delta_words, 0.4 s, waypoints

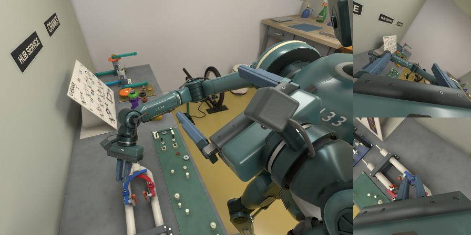R -215 558 367, -19 83 -53, -94 0 33, 16. L 50 160 243, -43 7 90, 82 -38 43, 110. Base. Camera 1518, -3 63 77, 100 5 0

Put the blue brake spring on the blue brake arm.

R left 12 down 6 near 26 ccw 6 close 3 L right 0 B500500500
